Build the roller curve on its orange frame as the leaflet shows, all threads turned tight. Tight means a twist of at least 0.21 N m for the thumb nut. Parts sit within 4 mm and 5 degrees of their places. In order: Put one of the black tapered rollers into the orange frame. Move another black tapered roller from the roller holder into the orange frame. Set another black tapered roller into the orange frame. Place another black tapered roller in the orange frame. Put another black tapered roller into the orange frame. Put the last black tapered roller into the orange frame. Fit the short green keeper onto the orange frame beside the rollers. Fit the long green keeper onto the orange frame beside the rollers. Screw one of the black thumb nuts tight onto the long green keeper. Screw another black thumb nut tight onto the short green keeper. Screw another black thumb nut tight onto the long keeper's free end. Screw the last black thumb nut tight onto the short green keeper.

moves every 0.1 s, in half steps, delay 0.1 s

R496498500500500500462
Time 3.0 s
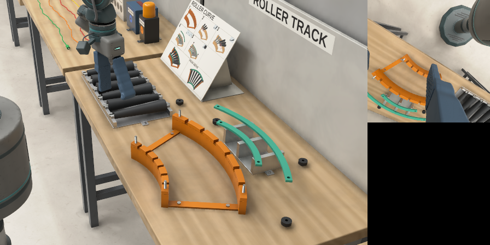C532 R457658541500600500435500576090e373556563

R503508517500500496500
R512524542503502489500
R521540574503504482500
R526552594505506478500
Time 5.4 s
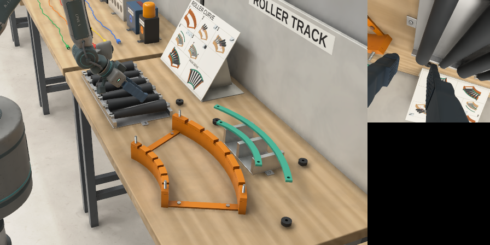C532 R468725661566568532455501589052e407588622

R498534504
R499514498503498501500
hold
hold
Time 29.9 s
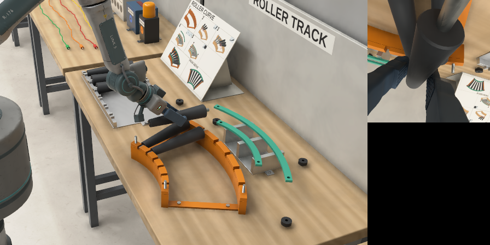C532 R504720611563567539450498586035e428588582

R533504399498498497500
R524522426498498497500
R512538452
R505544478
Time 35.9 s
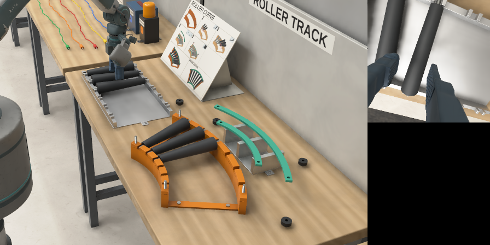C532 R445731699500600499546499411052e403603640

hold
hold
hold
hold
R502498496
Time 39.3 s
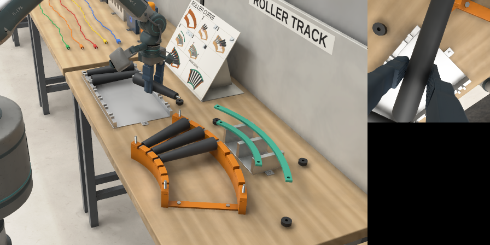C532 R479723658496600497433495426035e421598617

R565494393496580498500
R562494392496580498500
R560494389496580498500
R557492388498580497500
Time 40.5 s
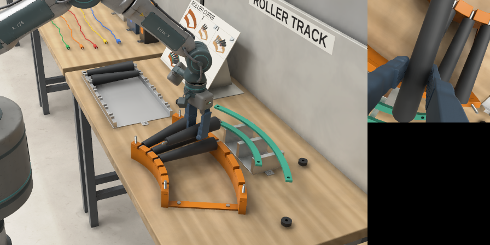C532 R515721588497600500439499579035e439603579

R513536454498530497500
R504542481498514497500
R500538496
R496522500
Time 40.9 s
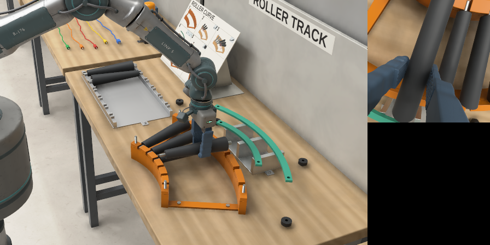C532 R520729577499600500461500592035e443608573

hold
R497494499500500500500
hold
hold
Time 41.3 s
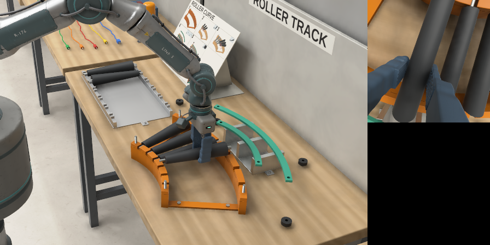C532 R519732577500600500461500592035e444610573

hold
hold
R497496502
R493494504
hold
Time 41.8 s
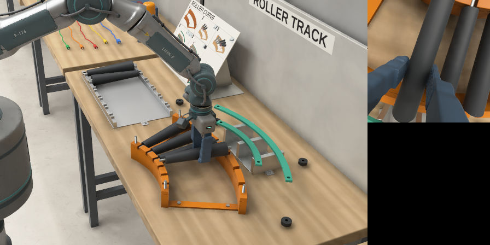C532 R519732577499600500461500592035e444610573

hold
hold
R500506500
R500516500
R497522499
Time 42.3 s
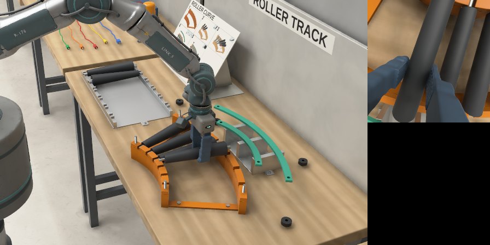C532 R519732577499600500461500592035e444610573

R497522499
R497518499
R498514501
hold
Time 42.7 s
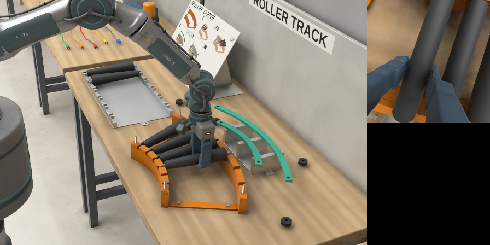C532 R519738577499600500461500592035e446614573

hold
hold
R497498499500500500512
hold
hold
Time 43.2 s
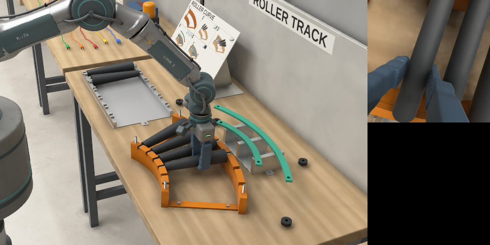C532 R519739577499600500462500592035e446614573

hold
hold
hold
R497486502
R495466503
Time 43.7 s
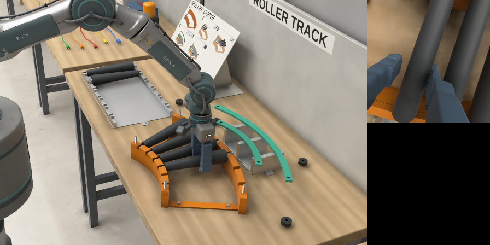C532 R519739577499600500462500592047e446615573

R495440508500498500500
R495418510500496500500
R489418528500484500505
R480436555499468503500
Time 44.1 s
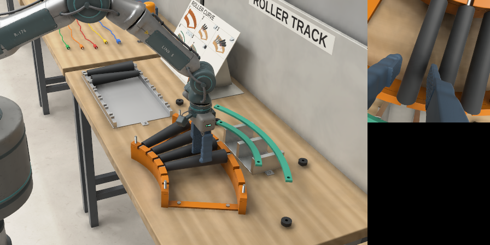C532 R519729578499600500460500592047e443608574

R469460586499450506500
R459480608500434504500
R452492620500426504500
R449496622501424506500
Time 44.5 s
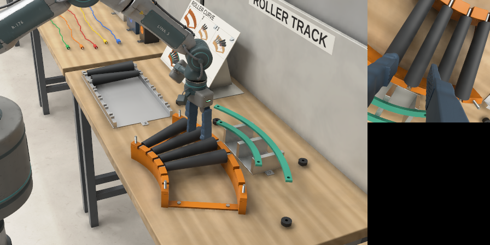C532 R514720594497600499432499573052e438601582

R446496621501424506500
R442498619503424505500
R440498618505426504500
R440498618504426502500
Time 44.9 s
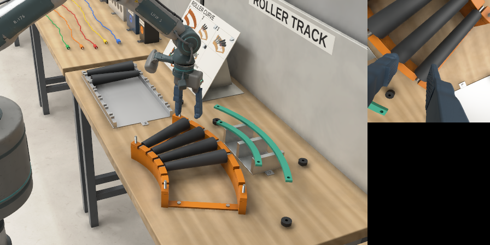C532 R503719620495600497404496526052e433600596

R437496618502424503500
R436496616502424503500
R432496614505424504500
R431498612505426504500
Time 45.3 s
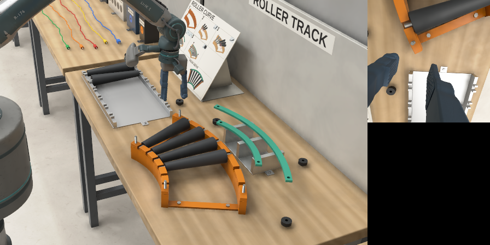C532 R491719645495600496404494472052e427599610

R428498611504426502500
R425498611506424501500
R423498607506424501500
R422496606506426501500
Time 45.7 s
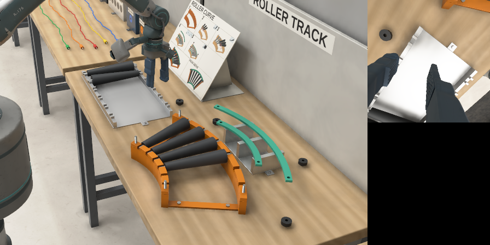C532 R476719668495600496434493426052e419600622

R419498605504426500500
R418498603504426500500
R416498603504426500500
R415496598507426500500
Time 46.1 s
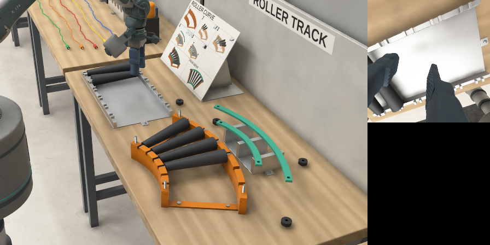C532 R460720691497600496482496402052e410602634

R417502590506430499500
R425508580506436499500
R441524561504452500500
R464544537503470501500
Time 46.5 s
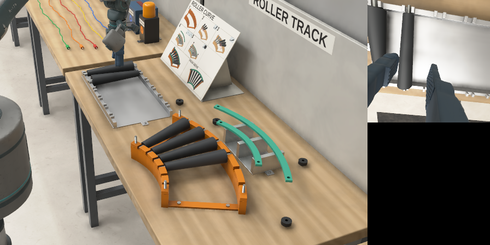C532 R443720710500600498533498406052e400605643

R484556512503486501500
R496552500
R498534497
R498514497
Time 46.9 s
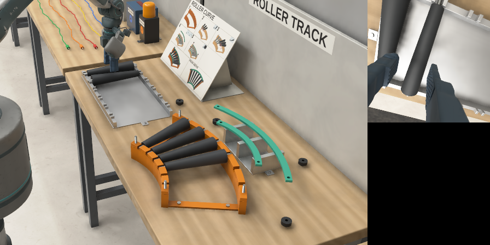C532 R438731716500600499546500411052e399612648

hold
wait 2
R501498497
hold
R503498493
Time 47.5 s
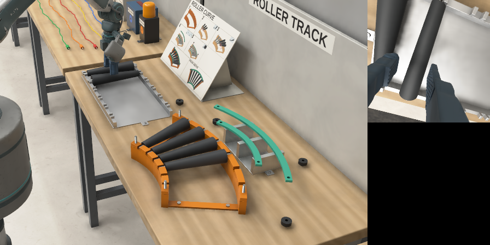C532 R438733716500600500546500411052e399613649

R503498493
hold
hold
R499514498
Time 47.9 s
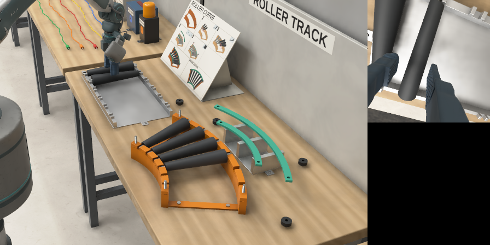C532 R438733715500600500546500411052e399613649

R499530498
R497542499
R497540502
R497532502
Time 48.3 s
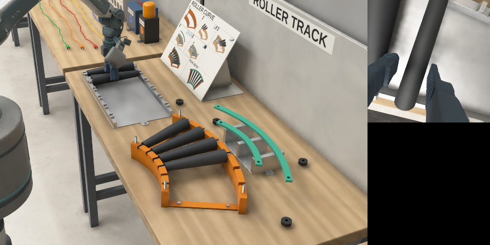C532 R438740716500600500546500411052e400617650

R498520501502500499467
hold
R498500497
hold
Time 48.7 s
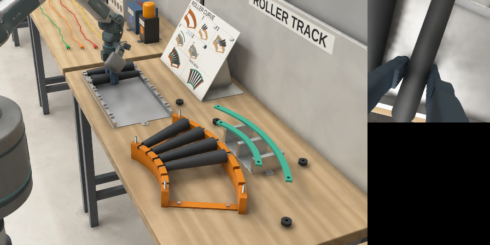C532 R438744716500600500546500411035e400620651

R500492496
R500470496
R502442496
R506416491500502500500
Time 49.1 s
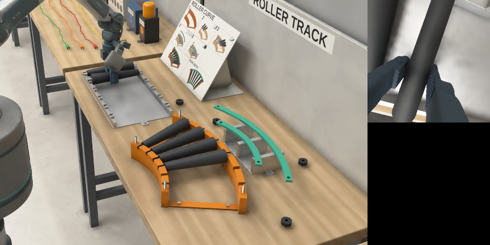C532 R437741716500600500546500411035e400619651

R514408484498510501500
R533424463497526502500
R554450440497544502500
R574474418497558502500
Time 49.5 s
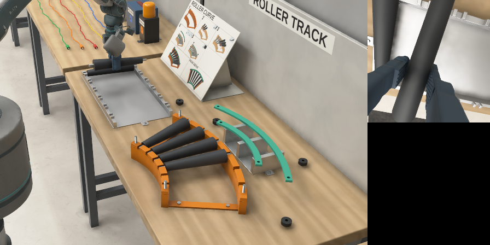C532 R442726711500600499534499406035e400609646

R580486405495566503500
R583492398494570501500
R581494395494570501500
R581492395496570500500
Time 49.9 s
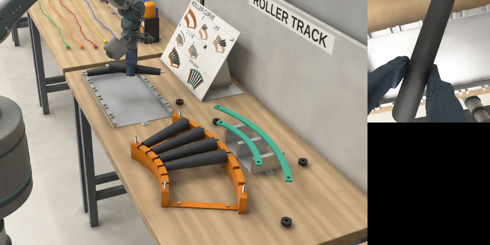C532 R459724692497600496486496401035e409605637

R577492393496570500500
R574492392494570499500
R573494390494570499500
R570494390494570499500
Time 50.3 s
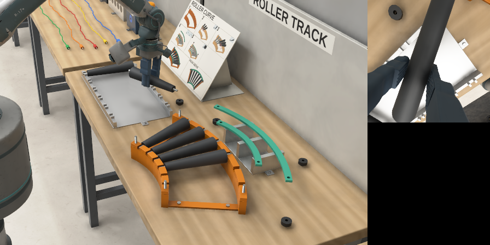C532 R475723670494600495439493421035e419602625

R567494389496570498500
R565492389496570498500
R564492387496570498500
R562494385496570498500
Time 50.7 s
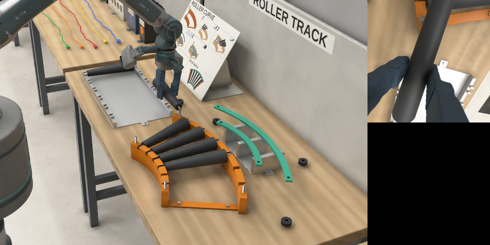C532 R490722646492600496408491462035e427602613

R560494385495570496500
R556494382495570496500
R553492384495570496500
R551494383497570495500
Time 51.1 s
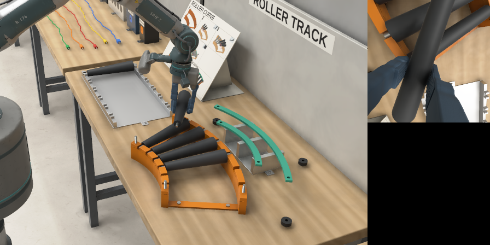C532 R503722622492600497401492513035e434602599

R549494382497570495500
R545494380497570495500
R544492378497570495500
R542492379496570493500
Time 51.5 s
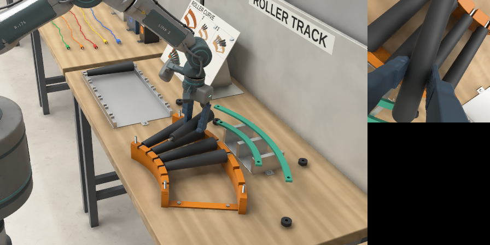C532 R513722597494600499420495560035e439604585

R539492378496568493500
R535496383497566492500
R529504392499560494500
R520522419499544494500
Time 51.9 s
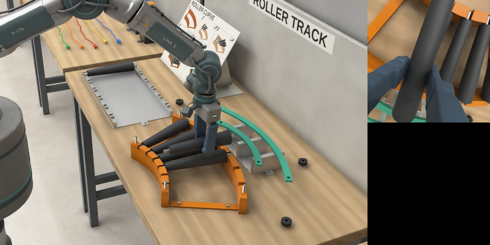C532 R522721572497600500459499591035e442606572

R510536449498528497500
R502544477498514497500
R499540494
R496524500
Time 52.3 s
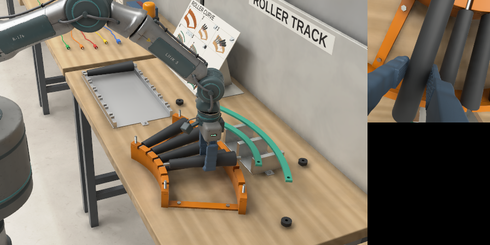C532 R524730562499600500477500597035e445612565

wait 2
R497494499
hold
R496494500
R495494503
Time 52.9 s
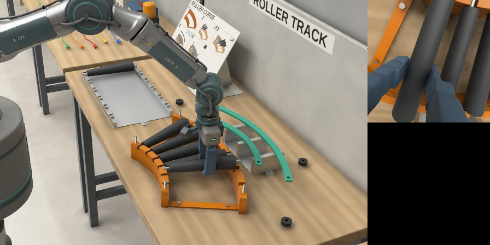C532 R524732562500600500476500597035e446614565

hold
hold
hold
R496506500
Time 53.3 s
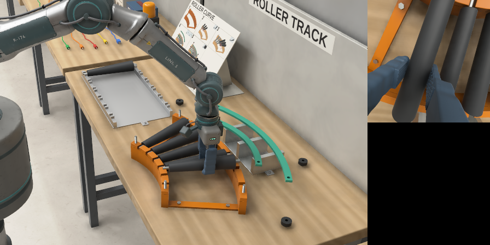C532 R524732562500600500476500597035e445613565

R494516499
R494522499
R497522499
R497518499
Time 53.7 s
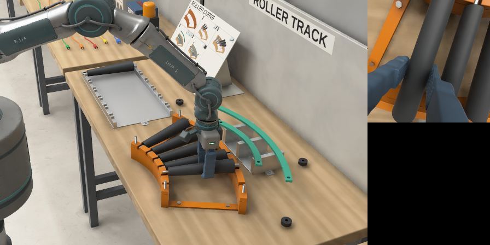C532 R524736562500600500476500597035e446615565

R497514499
R497506499
hold
hold
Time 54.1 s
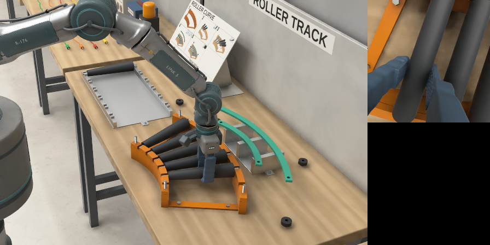C532 R524739562500600500476500597035e447618565

hold
R497498499500500500513
hold
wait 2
R497492502
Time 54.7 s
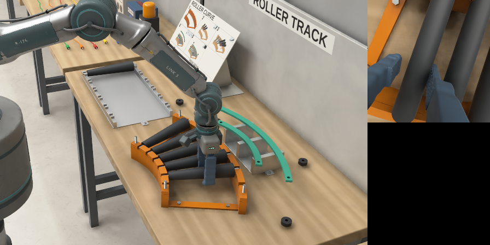C532 R524739562499600500476500597048e447618565

R497474502
R496452505
R496428509
R493416519496500500504
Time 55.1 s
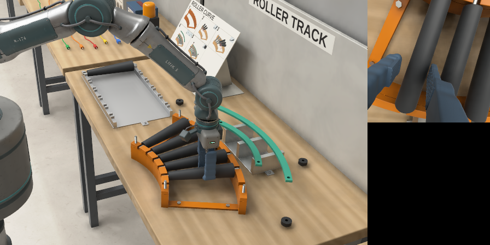C532 R524733563500600500476500597048e446615565

R488426545491500501500
R480448574486500500500
R474474601482498497500
R468486619479496497500
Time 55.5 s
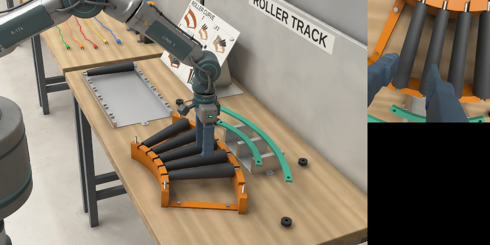C532 R521720574500600493476507597052e442606572

R463494625480496494500
R463496625480496491500
R460496624483494487500
R458496625485492484500
